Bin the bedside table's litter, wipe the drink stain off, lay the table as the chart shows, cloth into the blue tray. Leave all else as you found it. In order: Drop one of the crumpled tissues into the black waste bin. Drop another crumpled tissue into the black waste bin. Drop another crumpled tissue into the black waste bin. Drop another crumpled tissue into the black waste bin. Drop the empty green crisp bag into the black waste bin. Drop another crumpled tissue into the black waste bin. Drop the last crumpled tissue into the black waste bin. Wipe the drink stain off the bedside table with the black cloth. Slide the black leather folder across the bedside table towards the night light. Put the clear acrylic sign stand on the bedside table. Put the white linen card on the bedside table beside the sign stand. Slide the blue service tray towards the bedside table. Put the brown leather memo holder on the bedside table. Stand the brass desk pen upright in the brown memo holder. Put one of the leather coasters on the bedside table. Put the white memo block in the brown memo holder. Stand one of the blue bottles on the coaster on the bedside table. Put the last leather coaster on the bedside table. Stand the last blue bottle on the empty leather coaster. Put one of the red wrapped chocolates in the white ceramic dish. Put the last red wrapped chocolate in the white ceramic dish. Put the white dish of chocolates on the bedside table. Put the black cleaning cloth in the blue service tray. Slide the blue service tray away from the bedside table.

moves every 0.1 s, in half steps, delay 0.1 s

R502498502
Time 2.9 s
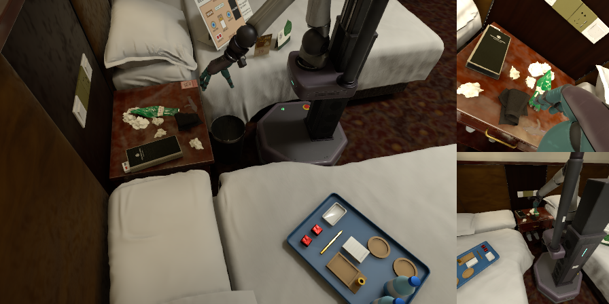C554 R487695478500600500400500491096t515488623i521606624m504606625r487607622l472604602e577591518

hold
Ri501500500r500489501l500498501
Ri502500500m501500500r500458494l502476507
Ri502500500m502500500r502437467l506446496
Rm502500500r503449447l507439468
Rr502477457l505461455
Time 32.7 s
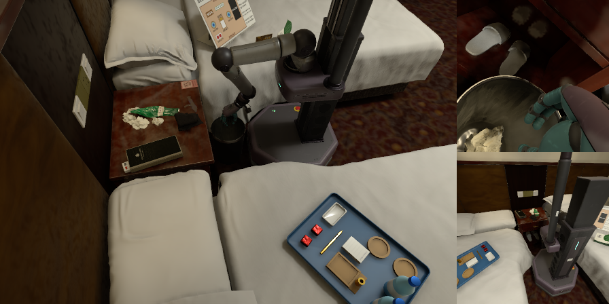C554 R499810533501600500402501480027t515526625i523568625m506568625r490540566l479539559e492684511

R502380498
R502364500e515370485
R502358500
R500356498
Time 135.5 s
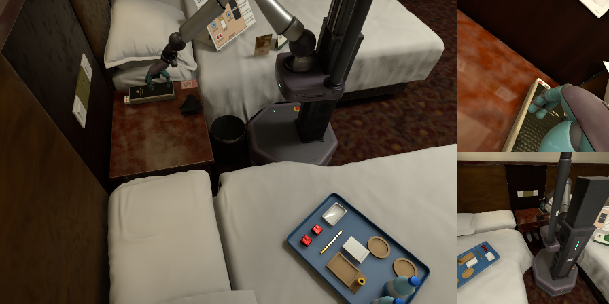C554 R418723517500600496402499482059t515512625i524586626m507585625r490541566l479540559e514619545

R599428578490516498500t500503500i500496500m500496500
R598432582492518498500t500499500i500499500m500499500
R600438586492520498500t500507499i500495499m500495499r500500499l500500499
R598444592492522498500t500500499i500499500m500499500r500499500l500499500
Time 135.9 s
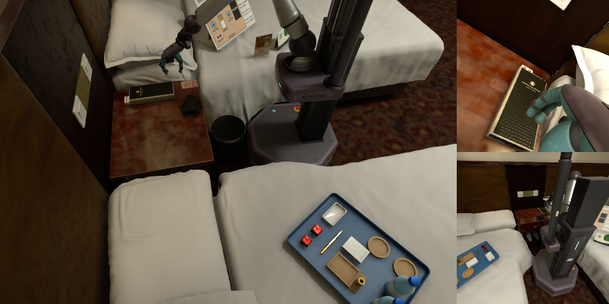C554 R434711530499600491400498492049t515515625i524580626m507578625r490541566l479540559e532607553

R598450596490524498500t500509499i500495499m500496499r500500499l500500499
R595460602490526500500t500498500i500500501m500502500r500500501l500500501e610472533
R594468606490530500500i500500501e607478529
R593478609490532500500i500502501
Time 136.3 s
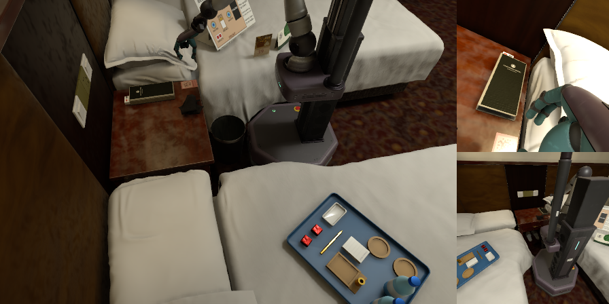C554 R450702545498599486400499505040t515520624i524576625m507575625r490540565l478539559e551600558

R590484613490532500500i500500499
R590492613492534500500i500500499
R593496611491536502500
R600500607491538502500
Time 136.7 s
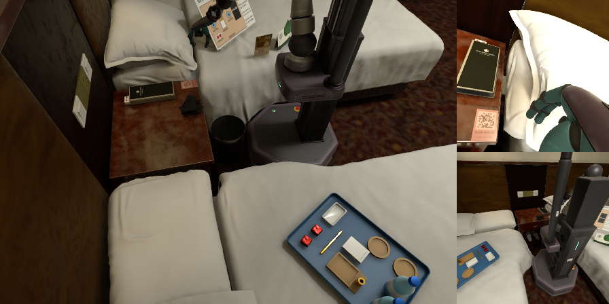C554 R465699564494598481403499524046t515516624i524577625m507577625r490540566l478539560e567598562

R607502600491540502500
R615506589493540503500
R618508578493538503500
R601508558495532503500e554488462
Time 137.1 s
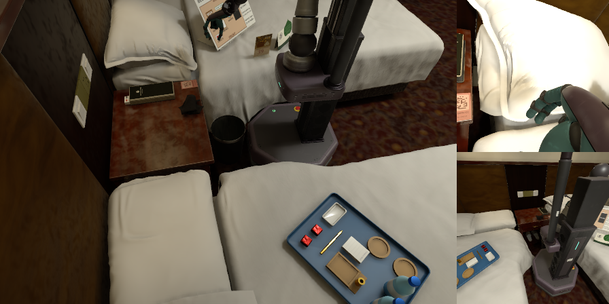C554 R482699580488597479411499545046t515516624i524577625m507577625r490540566l478539560e581596561

R578506541495524503500e520482447
R558504527498518502500e492476437
R550502524498516502500e481478439
R548502524498516502500e482482448
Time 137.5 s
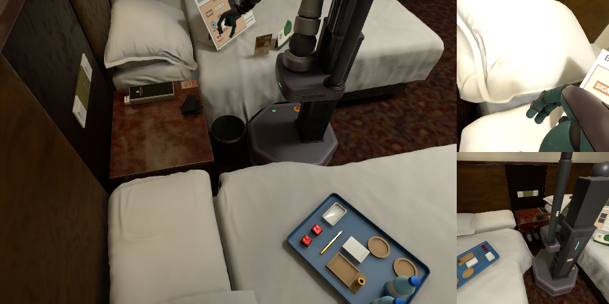C554 R496700589483596478419499559046t515516624i524577625m507577625r490540566l478539560e587594554

R564504527498520502500e481482441
R591506534497528504500e479482431
R617508537497536506500e478484424
R633508540495540505500e477488430
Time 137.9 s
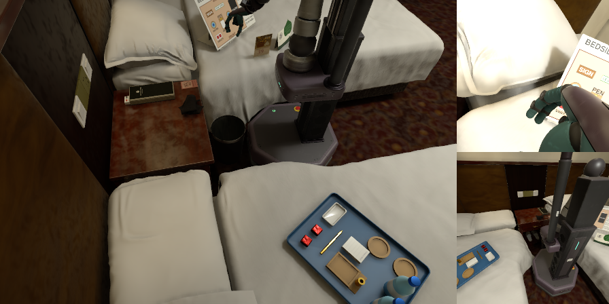C554 R506701593480596479426499567046t515516624i524577625m507577625r490540566l478539560e584591544

R639510539495542505500e480492445
R640510537495540505500e485496462
R638512535495540505500e490498478
R634512534495540505500e493500493
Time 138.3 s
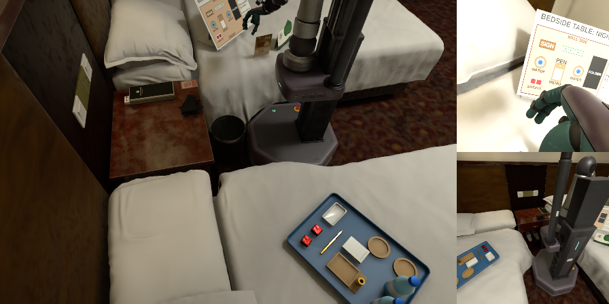C554 R528703600472594482444499583046t515516624i524577625m507577625r490540566l478539560e581589534

R621512529497536504500e496500501
R599508525497528504500e497500507
R568506515498520502500e497500507
R537504509
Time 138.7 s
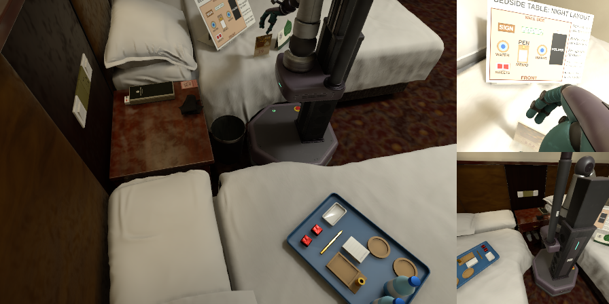C554 R549704605465593487462499592046t515516624i524577625m507577625r490540566l478539560e580589533

hold
hold
hold
hold
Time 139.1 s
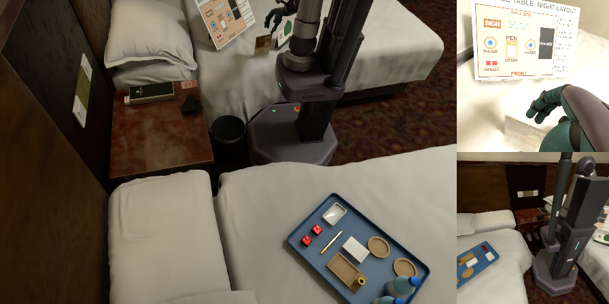C554 R553705606464593488466500594046t515516624i524577625m507577625r490540566l478539560e579589534

hold
hold
R498500500
hold
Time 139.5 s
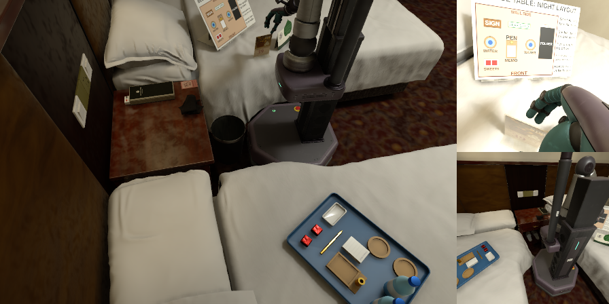C554 R553705606464593487466500594046t515516624i524577625m507577625r490540566l478539560e579589534

hold
hold
R495514517
R489528537t500506500i500495500m500495500
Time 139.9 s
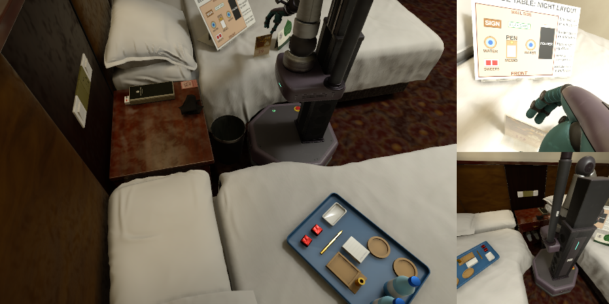C554 R553705606464593487466500594046t515516624i524577625m507577625r490540566l478539560e579589534

R484548552t500501500i500499500m500500501e492518594
R484560554t500506500i500497500m500498500r500500499l501500499e486524605
R488568540i500496500m500495500l501500500
R494568523m500495500
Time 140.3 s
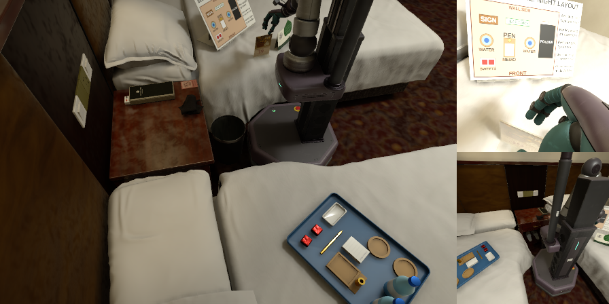C554 R551711613464592487466500594041t515519624i524575625m507576625r490540566l478539560e579591547

R498560510t500503500i500496500m500495500
R500552502t500503500i500496500m500495500
R500534500t500503500i500496500
Rt500503500
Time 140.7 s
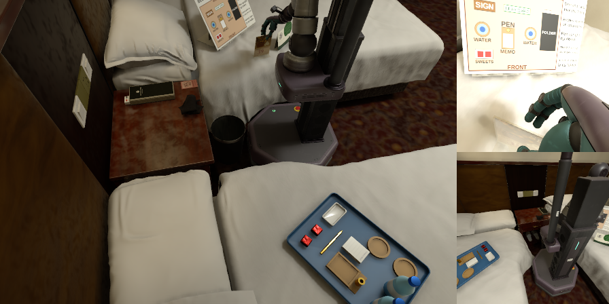C554 R550722616464593487466500594030t515524624i524569625m507569625r490540566l479539560e578596560

Rt500503500m500498500l500500499
Rt500508498i500496499m500496499r500500497l500500497
Rt501512497i499494499m499494498
Rt501512497i499494499m499494498r500500497l501500497
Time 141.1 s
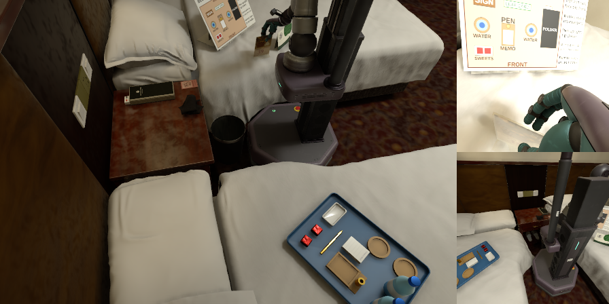C554 R550724616464593487466500594022t516528624i524566625m507565625r490540565l479539559e578597563

Rt499498502i500499501m500498501r500500503l500500502
Rt499496503i501499501m501499502
Rt499497503i501498501m501498502
Rt500503500i500496500m500496500
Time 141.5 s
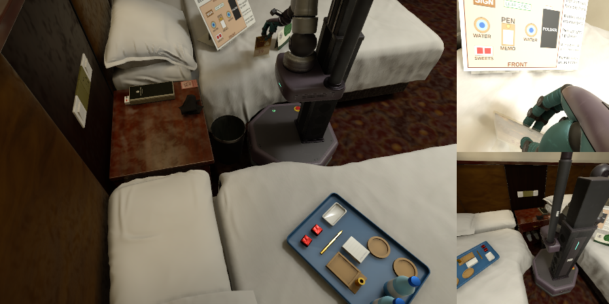C554 R550724616464593487466500594013t515533624i523562625m506561625r490540565l479539559e578597563

Rt500506500i500495500m500495500
Rt500506500i500495500m500494500
Ri500495500m500495500
Rt500500499i500495500m500499500
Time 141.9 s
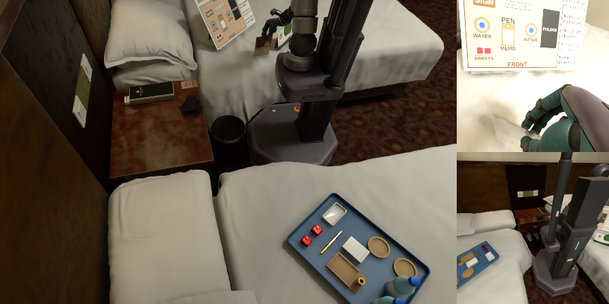C554 R550724616464593487466500594004t515537625i524556626m507556626r490540566l479539559e578597563

Rt500505498i499498499m499498499
R500500498t501511496i499497498m499496497r500500498l500500499
Rt501517495i499496498m499493497r500500497l501500497
Rt502516495i499494498m500493497
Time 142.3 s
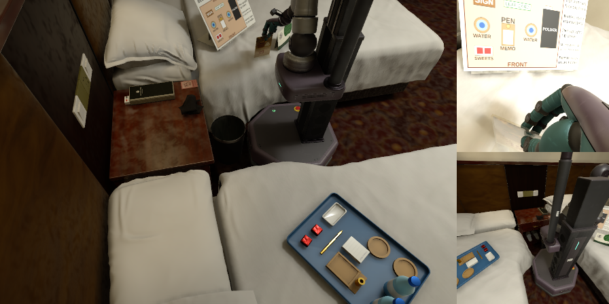C554 R550724616464593487466500594001t515538624i523554625m506554626r490540566l479539559e578597563

Rt501514495m500493497r500500497
Ri498493497r500500497l500500498
Rm499492496l500500498
Rr500500497l500500498
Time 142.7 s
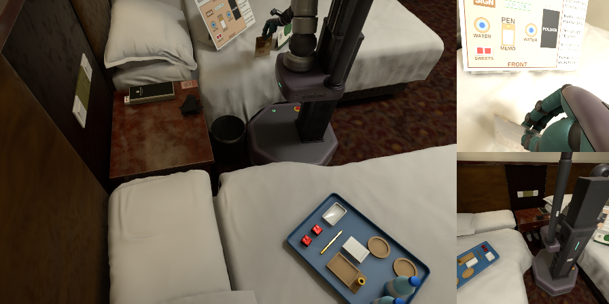C554 R550724616464593487466500594000t515540624i524554625m507554626r490540562l479540556e578597563

Rl500501498
Rr500501497l500501498
R500484500
R498456500r500501498l500501498
